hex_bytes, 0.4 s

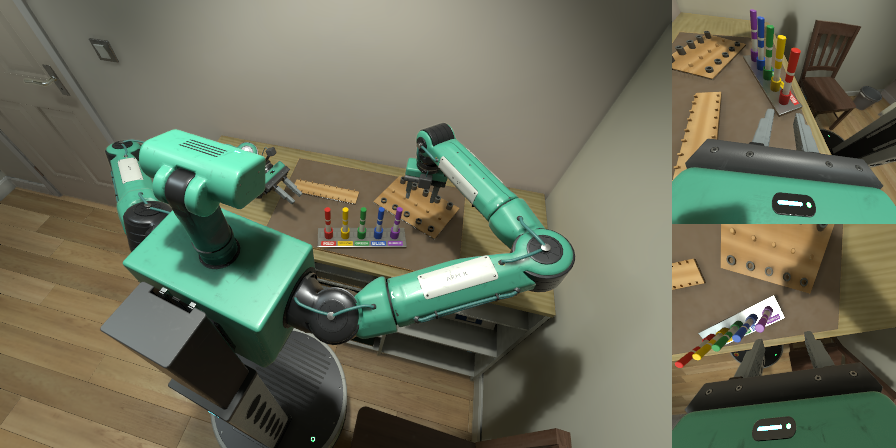R 238 796 694, 0 100 0, 96 0 -26, 60. L -150 909 793, 74 44 -51, -56 0 -83, 30. Base. Camera 1044, -1 80 60, 100 1 0

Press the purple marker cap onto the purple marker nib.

80384F7BB8008008007528007FF800800800800BAA800800800
